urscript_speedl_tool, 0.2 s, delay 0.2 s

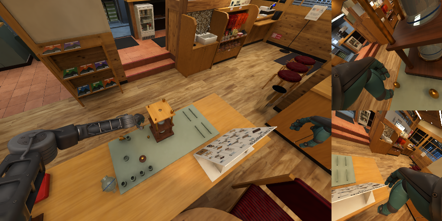R 529 404 192, 0 100 0, 32 0 95, 62, tips 15 8 125, 23 85 126, 6 85 126, -10 41 66. L -196 741 450, -9 100 2, -27 0 -96, 35, tips 15 -22 124, 23 -72 125, 7 -72 125, -10 -40 66. Head 13 52. Camera 815, 0 78 62, 100 0 0

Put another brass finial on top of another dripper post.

speedl(in_tool([0.000, 0.000, 0.000, 0.00, 0.00, 0.00]), a=5) # right
rq_move(91) # right
set_thumb([0.000, 0.000, 0.000]) # right
set_index([0.000, 0.000, 0.000]) # right
set_middle([0.000, 0.000, 0.000]) # right
set_ring([0.000, 0.000, 0.000]) # right
speedl(in_tool([0.023, -0.013, 0.080, 0.00, 0.00, 0.00]), a=5) # left
rq_move(162) # left
set_thumb([0.000, 0.000, 0.000]) # left
set_index([0.000, 0.000, 0.000]) # left
set_middle([0.000, 0.000, 0.000]) # left
set_ring([0.000, 0.000, 0.000]) # left
set_head([0.00, 0.00])
